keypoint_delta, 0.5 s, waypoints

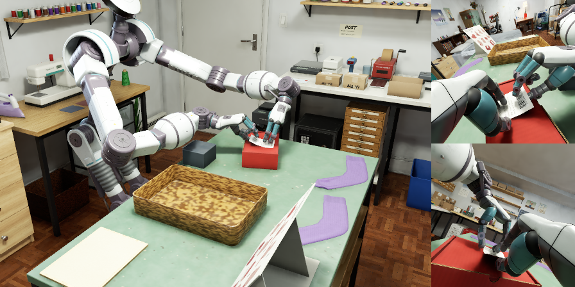R 166 735 1717, 70 71 -10, 64 -68 -34, 6, tips 22 39 154, 24 77 155, 9 54 93. L 237 742 1729, -31 95 2, 12 2 99, 29, tips 22 -33 153, 30 -83 155, 6 -83 154. Base. Camera 843, 0 41 91, 100 0 0

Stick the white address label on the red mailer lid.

R501500500499501499499501499t500499500i500500500m500500500 L503502497499499508497501496t500501500i500500500m499488504 B501500500
